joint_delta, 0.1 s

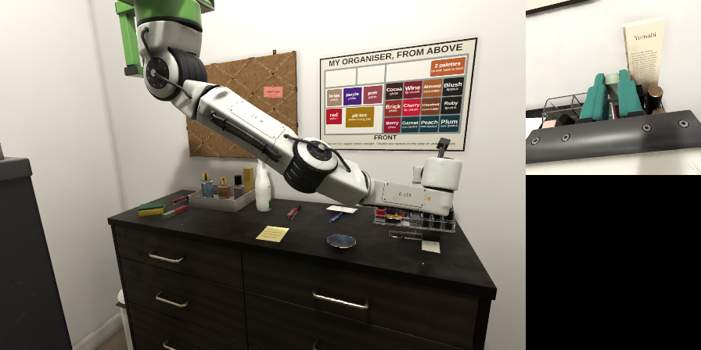R joints 89 54 -67 40 -48 49 -96, 778 -571 150, 96 1 -26, 1 -100 0, 18. Torso joints 563. Base. Camera -176 -464 361, 88 43 -22, 43 -90 -5

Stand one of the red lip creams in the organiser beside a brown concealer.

R498500501496502502496518 B500500500
